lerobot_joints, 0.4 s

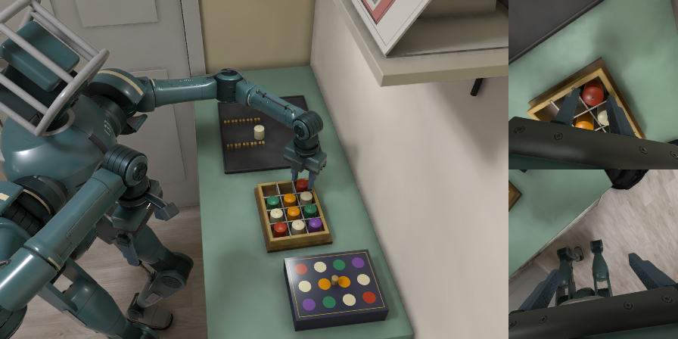R joints 126 45 -91 121 -56 97 -102, 319 -150 1093, 0 0 -100, 0 -100 0, 110. L joints 78 42 -75 74 80 -95 103, 556 290 887, 0 0 -100, 95 -30 -1, 43. Torso joints 342. Base. Camera 712 -618 1865, -22 66 -71, 95 30 -1
{"right_j1.pos": 125.6, "right_j2.pos": 45.3, "right_j3.pos": -91.3, "right_j4.pos": 120.9, "right_j5.pos": -56.0, "right_j6.pos": 97.4, "right_j7.pos": -102.4, "right_grip.pos": 100, "left_j1.pos": 78.4, "left_j2.pos": 42.2, "left_j3.pos": -74.6, "left_j4.pos": 74.0, "left_j5.pos": 79.6, "left_j6.pos": -95.2, "left_j7.pos": 102.7, "left_grip.pos": 39, "t1.pos": 341.5, "forward.pos": 0.0, "left.pos": 0.0, "turn_left.pos": 0.0}

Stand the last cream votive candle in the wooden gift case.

{"right_j1.pos": 125.7, "right_j2.pos": 45.2, "right_j3.pos": -91.2, "right_j4.pos": 120.9, "right_j5.pos": -55.9, "right_j6.pos": 97.4, "right_j7.pos": -102.3, "right_grip.pos": 100, "left_j1.pos": 77.8, "left_j2.pos": 51.9, "left_j3.pos": -72.3, "left_j4.pos": 83.7, "left_j5.pos": 81.6, "left_j6.pos": -97.4, "left_j7.pos": 102.6, "left_grip.pos": 42, "t1.pos": 341.5, "forward.pos": -0.1, "left.pos": 0.0, "turn_left.pos": 0.0}
